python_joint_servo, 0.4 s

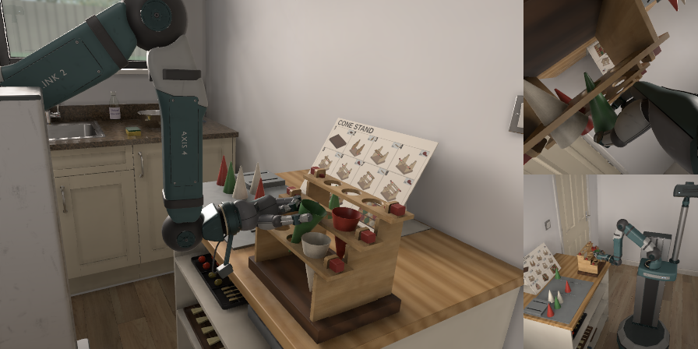R joints 100 49 132 -100 -97, -68 -531 193, -72 -66 21, 68 -74 0, 30, tips 15 15 125, 15 77 125, 7 44 71. Torso joints 722. Base. Camera -593 -130 473, 83 -47 -31, -48 -88 4
arm.servo_j([1.743, 0.851, 2.302, -1.751, -1.699])
arm.gripper.move(0.030)
arm.move_thumb(0.015, 0.015, 0.125)
arm.move_index(0.015, 0.077, 0.125)
arm.move_middle(0.007, 0.044, 0.071)
torso.move(0.722)
base.move(0.000, 0.000, 0.000)

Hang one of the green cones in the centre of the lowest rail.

arm.servo_j([1.735, 0.800, 2.344, -1.705, -1.672])
arm.gripper.move(0.028)
arm.move_thumb(0.015, 0.016, 0.124)
arm.move_index(0.015, 0.075, 0.125)
arm.move_middle(0.007, 0.044, 0.072)
